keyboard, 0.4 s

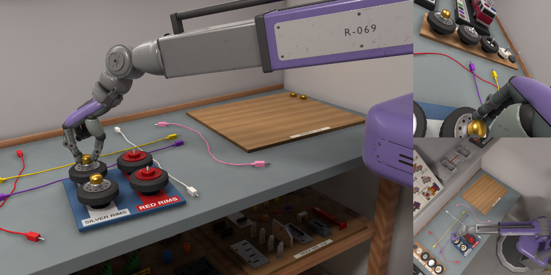R -277 368 832, 1 100 -1, -100 1 7, 16, tips 15 31 121, 24 62 123, 6 62 122, -8 28 68, -16 30 59. Base. Camera 447, -1 37 93, 100 3 0

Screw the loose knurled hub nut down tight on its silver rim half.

> w1 e44 x15 ring 0 0 -1 little 0 1 -1
